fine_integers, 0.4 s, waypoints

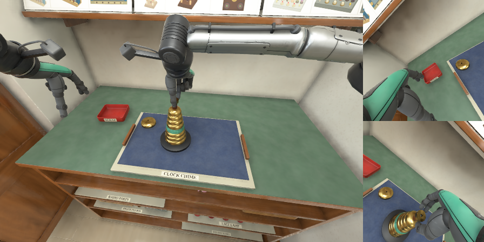R 556 -5 219, -1 1 -100, 99 -13 -1, 31, tips 16 24 124, 24 71 126, 6 70 125, -10 40 62, -22 40 56. L 538 301 234, 0 1 -100, -100 0 0, 96, tips 15 12 123, 24 -105 124, 6 -106 125, -10 -40 66, -21 -39 60. Base. Camera 163 -5 483, 73 -4 -68, -5 -100 1
55649,-489,21906,-23550,-20629,23,3099,1562,2423,12398,2372,7058,12569,635,6986,12486,-967,4006,6193,-2161,3958,5627,53752,30063,23358,-22135,22181,203,9600,1514,1230,12299,2385,-10539,12435,594,-10619,12530,-1014,-3978,6630,-2145,-3907,6003,0,0,0

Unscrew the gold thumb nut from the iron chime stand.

55481,-361,21886,-29364,-11242,56,1897,1483,2944,12483,2372,6348,12521,635,6586,12536,-969,4014,6590,-2150,3868,5934,53739,30093,23367,-22136,22185,188,9600,1509,1202,12308,2349,-10555,12428,550,-10620,12530,-1028,-3975,6714,-2157,-3937,5968,-8,5,2
